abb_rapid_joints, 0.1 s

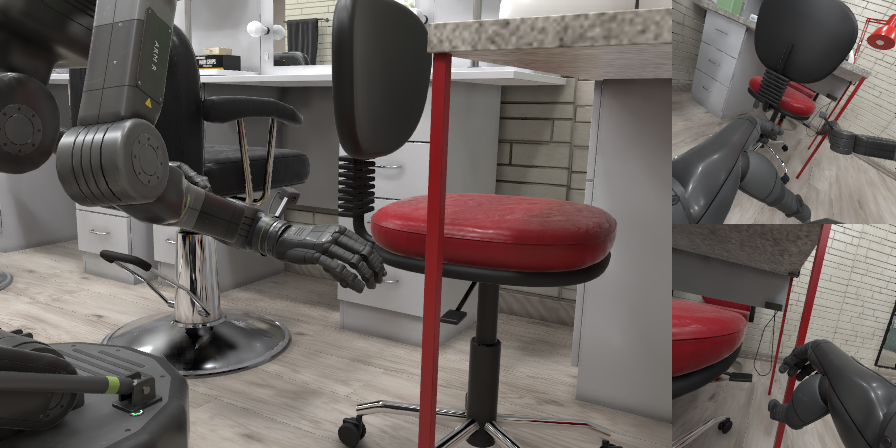R joints -7 14 -10 101 111 91 -42, 306 -441 445, 37 -62 -69, -28 -78 56, 42, tips 16 22 124, 21 77 125, 4 80 125, -12 80 122, -27 81 109. L joints 43 46 -65 95 -39 41 135, 364 34 526, -55 -74 -40, -73 65 -20, 96, tips 15 12 123, 21 -106 124, 4 -106 125, -13 -107 122, -28 -104 102. Torso joints 74. Camera -490 -917 701, 82 55 -18, 56 -83 1
T_ROB_R: MoveAbsJ [-7.4,14.1,-10.2,101.3,111.2,91.3,-41.9], vmax, fine, tool0;
T_ROB_R: g_MoveTo 41.6;
T_ROB_R: Set_thumb [15.6,21.8,123.7];
T_ROB_R: Set_index [20.9,76.6,125.3];
T_ROB_R: Set_middle [4.1,80.2,124.8];
T_ROB_R: Set_ring [-12.4,80.1,121.7];
T_ROB_R: Set_little [-27.3,81.4,109.3];
T_ROB_L: MoveAbsJ [42.7,45.5,-64.8,94.8,-39.1,40.8,134.8], vmax, fine, tool0;
T_ROB_L: g_MoveTo 96.0;
T_ROB_L: Set_thumb [15.0,12.0,123.1];
T_ROB_L: Set_index [21.1,-105.6,124.2];
T_ROB_L: Set_middle [4.0,-106.2,125.3];
T_ROB_L: Set_ring [-12.6,-106.9,121.5];
T_ROB_L: Set_little [-28.1,-104.4,102.2];
Set_torso [74.3];

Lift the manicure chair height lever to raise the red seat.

T_ROB_R: MoveAbsJ [-4.7,17.8,-12.7,90.6,106.7,88.4,-38.2], vmax, fine, tool0;
T_ROB_R: g_MoveTo 46.0;
T_ROB_R: Set_thumb [14.6,15.8,123.7];
T_ROB_R: Set_index [20.9,78.6,125.3];
T_ROB_R: Set_middle [4.1,78.6,125.4];
T_ROB_R: Set_ring [-12.4,78.5,121.7];
T_ROB_R: Set_little [-27.4,81.6,109.5];
T_ROB_L: MoveAbsJ [42.8,45.6,-64.8,95.1,-39.1,40.7,134.9], vmax, fine, tool0;
